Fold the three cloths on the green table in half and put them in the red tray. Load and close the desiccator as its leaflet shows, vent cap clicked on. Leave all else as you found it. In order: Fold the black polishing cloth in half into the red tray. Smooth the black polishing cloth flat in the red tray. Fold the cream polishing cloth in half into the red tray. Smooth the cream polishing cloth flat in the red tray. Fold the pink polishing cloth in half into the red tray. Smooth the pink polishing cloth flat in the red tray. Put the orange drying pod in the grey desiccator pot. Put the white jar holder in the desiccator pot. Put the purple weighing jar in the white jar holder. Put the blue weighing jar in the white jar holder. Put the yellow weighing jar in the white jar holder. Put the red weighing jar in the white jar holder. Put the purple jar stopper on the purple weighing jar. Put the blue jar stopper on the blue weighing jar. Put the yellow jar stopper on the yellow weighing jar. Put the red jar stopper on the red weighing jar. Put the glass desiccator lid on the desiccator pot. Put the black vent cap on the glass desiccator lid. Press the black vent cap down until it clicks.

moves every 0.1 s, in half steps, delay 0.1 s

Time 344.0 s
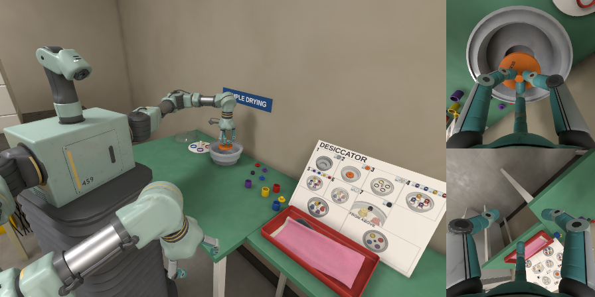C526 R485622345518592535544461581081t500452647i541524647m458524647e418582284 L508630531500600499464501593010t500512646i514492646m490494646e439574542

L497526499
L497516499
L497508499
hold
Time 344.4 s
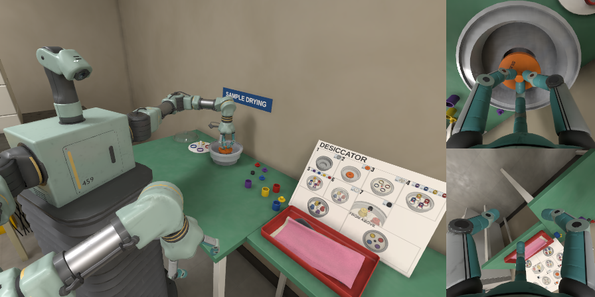C526 R485622345518592535544461581081t500452647i541524647m458524647e418582284 L508635531500600499465500593010t500512646i514492646m490494646e439576542

hold
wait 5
L498496497
Lt501488494m514506492
hold
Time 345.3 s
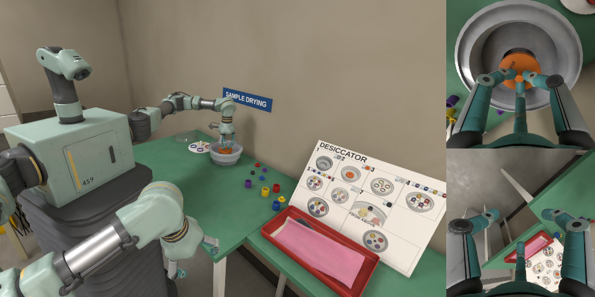C526 R485622345518592535544461581081t500452647i541524647m458524647e418582284 L509635531500600499465500593010t500512646i514492646m490494646e439576542

L497496499
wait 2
L497500499
L497502499
L497506499
L496508497
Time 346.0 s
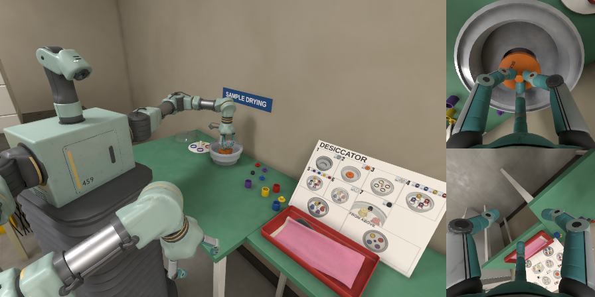C526 R485622345518592535544461581081t500452647i541524647m458524647e418582284 L509636530500600499465500593010t500512646i514492646m490494646e439576542

L496510497
L496512497
L497510499
L497510499
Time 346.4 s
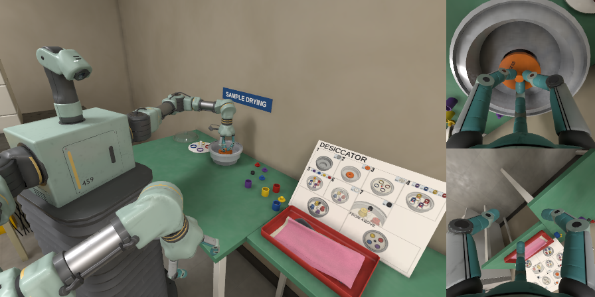C526 R485622345518592535544461581081t500452647i541524647m458524647e418582285 L508638530500600499464500593010t500512646i514492646m490494646e439577542

L497510499
L497510499t501488493i482512488
L497510499
L497510499
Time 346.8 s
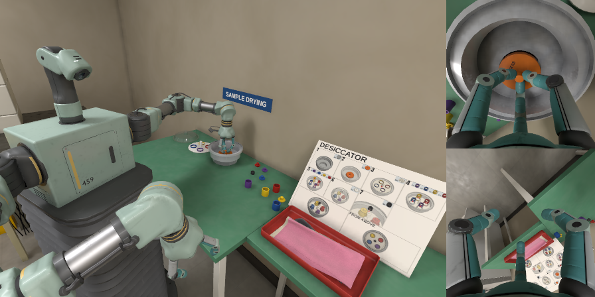C526 R485622345518592535544461581081t500452647i541524647m458524647e418582284 L508641530500600499465500593010t500512646i514492646m490494646e439577542

L497510499t501488494m513506492
L497510499
L497510499
L497512499
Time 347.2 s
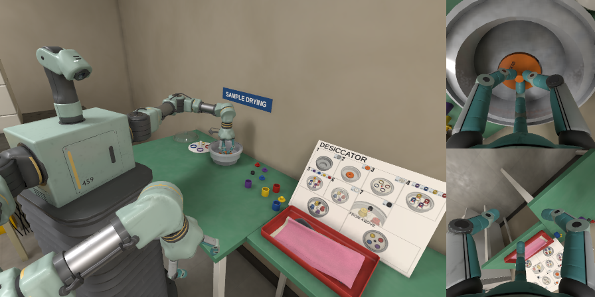C526 R485622345518592535544461581081t500452647i541524647m458524647e418582284 L508643530500600499465501594010t500512646i513492646m490494646e439578542

L497510499
L497510499
L497510499
L497510499
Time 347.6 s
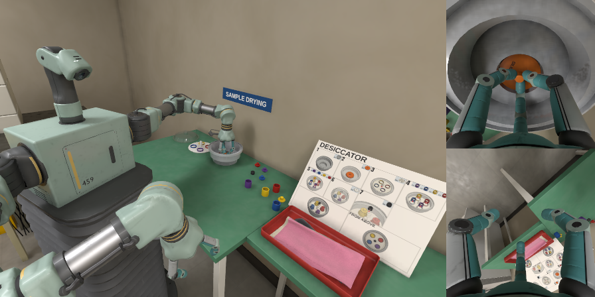C526 R485622345518592535544461581081t500452647i541524647m458524647e418582284 L508646530500600500464500593010t500512646i513492646m490494646e439578542

L497510499
L497510499t501488494i481512488m513505493
L496508497t501488494i482512488
L497496499t501487493i480513487m515507491
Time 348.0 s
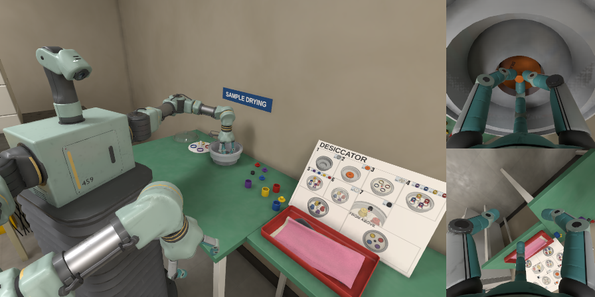C526 R485622345519592535544461581081t500452647i541524647m458524647e418582285 L508647530500600500465500593010t500512646i513492646m490494646e439578542

Lt501487493
Lt501487493
Lt501487493
Lt501487493
